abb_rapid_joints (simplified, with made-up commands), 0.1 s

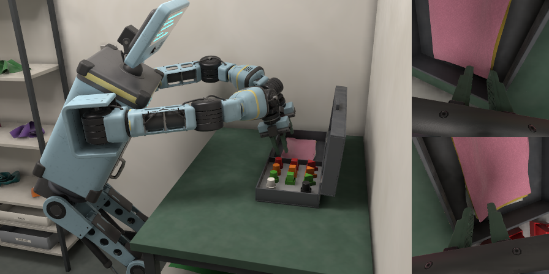R joints 124 -4 -99 53 82 -78 -17, 664 21 59, 29 -6 -95, 92 -24 30, 22. L joints 128 24 -106 67 81 -71 -56, 709 209 60, 34 12 -93, -92 23 -31, 22. Torso joints 344. Base. Camera 493 -1457 718, -7 92 -37, 100 6 -5
T_ROB_R: MoveAbsJ [124.1,-3.6,-99.4,52.6,81.6,-77.6,-17.4], v10, fine, tool0;
T_ROB_R: g_MoveTo 22.2;
T_ROB_L: MoveAbsJ [127.6,24.0,-105.7,66.6,81.2,-70.6,-56.2], v10, fine, tool0;
T_ROB_L: g_MoveTo 22.2;
Set_torso [343.6];
Set_base [0.0,0.0,0.0];

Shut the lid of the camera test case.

T_ROB_R: MoveAbsJ [125.3,-2.3,-98.2,55.0,82.3,-78.9,-16.6], v100, fine, tool0;
T_ROB_L: MoveAbsJ [129.2,23.9,-105.5,67.9,81.3,-73.3,-55.4], v100, fine, tool0;
